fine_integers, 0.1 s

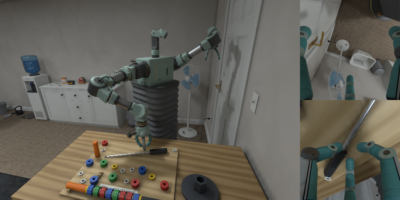R 338 -404 73, 2 3 -100, -80 60 0, 31, tips 0 -24 147, 20 12 146, -20 12 146. L 189 578 510, 0 0 -100, 0 -100 0, 142, tips 0 82 147, 71 -41 147, -71 -41 147. Base. Camera 963 -871 671, -71 60 -35, 65 75 -4
33773,-40433,7296,-13840,27869,254,3127,0,-2424,14654,2019,1168,14643,-2017,1175,14643,18869,57760,50998,31406,4,-26,14210,0,8202,14656,7109,-4106,14652,-7107,-4109,14653,0,0,0

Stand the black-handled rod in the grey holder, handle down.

33727,-40233,4662,-13884,27828,254,3156,0,-2419,14657,2051,1183,14655,-2050,1190,14655,18897,57767,50993,31401,8,-14,14210,0,8202,14656,7110,-4107,14652,-7107,-4110,14652,4,8,1
